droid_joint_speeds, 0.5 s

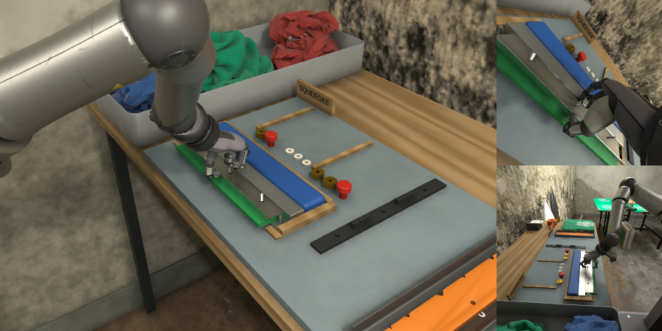R joints 125 32 32 125 -138 -46 116, 466 -88 37, 2 3 -100, 100 0 2, 18, tips 14 17 91, 15 58 91, 5 37 53, -8 36 47. Torso joints 747. Base. Camera 85 -756 582, 44 69 -57, 83 -55 -3

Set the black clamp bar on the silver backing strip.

[0.02, 0.00, 0.00, 0.01, 0.02, 0.00, -0.01, 0.62, -0.003, -0.012, 0.000, -0.002, 0.015, 0.000, 0.000, -0.002, 0.012, 0.000, -0.002, 0.008, 0.000, 0.000, 0.000, 0.000]
